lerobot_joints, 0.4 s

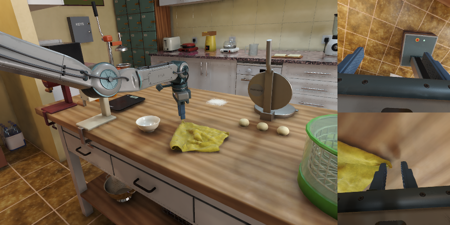R joints 56 21 30 12 -84 -143, 751 -511 36, 5 -2 -100, 83 56 3, 26. L joints -19 143 123 129 -47 26, 451 378 336, 0 0 -100, 0 -100 0, 110. Torso joints 858. Camera -95 -826 427, 84 38 -38, 38 -92 -6
{"right_j1.pos": 56.1, "right_j2.pos": 21.4, "right_j3.pos": 29.6, "right_j4.pos": 11.9, "right_j5.pos": -84.3, "right_j6.pos": -142.6, "right_grip.pos": 24, "left_j1.pos": -19.0, "left_j2.pos": 143.4, "left_j3.pos": 122.7, "left_j4.pos": 129.3, "left_j5.pos": -46.7, "left_j6.pos": 26.3, "left_grip.pos": 100, "t1.pos": 857.9}

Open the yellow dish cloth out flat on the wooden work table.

{"right_j1.pos": 45.8, "right_j2.pos": 27.5, "right_j3.pos": 54.2, "right_j4.pos": 19.2, "right_j5.pos": -98.4, "right_j6.pos": -115.2, "right_grip.pos": 24, "left_j1.pos": -18.9, "left_j2.pos": 143.4, "left_j3.pos": 122.8, "left_j4.pos": 129.2, "left_j5.pos": -46.7, "left_j6.pos": 26.4, "left_grip.pos": 100, "t1.pos": 857.9}
